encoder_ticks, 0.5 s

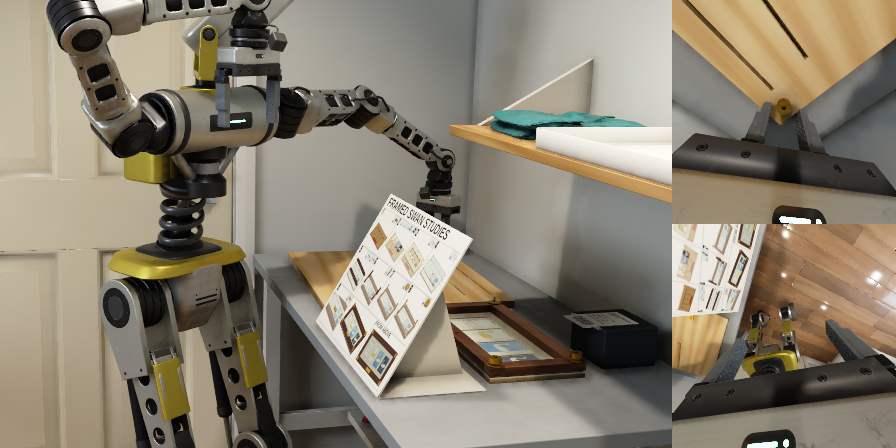R joints 147 44 -106 113 -44 97 -113, 303 -157 435, 0 0 -100, 0 -100 0, 110. L joints 62 95 -116 44 -44 58 -162, 129 755 51, 0 0 -100, -99 10 0, 35. Torso joints 450. Base. Camera 1465 -1404 600, -60 77 -20, 79 62 3
3718,2544,842,3339,1550,3155,763,110,2755,3133,728,2551,1550,2707,210,35,450,0,0,2048

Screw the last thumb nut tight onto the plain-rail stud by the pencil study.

3718,2543,842,3339,1550,3155,763,110,2740,3106,689,2532,1602,2685,177,35,450,0,0,2048
